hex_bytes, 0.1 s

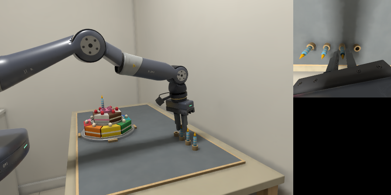R 130 286 797, 9 99 7, -62 0 78, 22. Base. Camera 348, -1 19 98, 100 5 0

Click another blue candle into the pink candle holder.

8037FF839800800800CC6800800800
